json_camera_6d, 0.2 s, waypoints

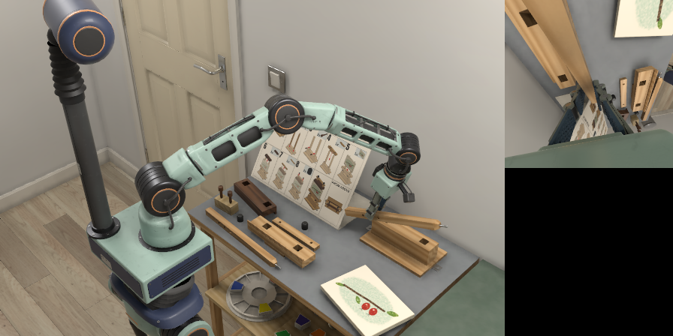R 363 129 1849, -16 64 75, -74 42 -52, 22. Base. Camera 1350, -4 -81 -58
{"arm": {"position": [0.363, 0.129, 1.849], "rotation": [0.651, 0.642, -0.406, -0.742, 0.422, -0.521], "gripper": 0.022}, "base": [0.000, 0.000, 0.000]}

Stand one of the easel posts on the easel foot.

{"arm": {"position": [0.388, 0.107, 1.834], "rotation": [0.669, 0.532, -0.519, -0.741, 0.425, -0.520], "gripper": 0.000}, "base": [-0.001, 0.000, 0.000]}
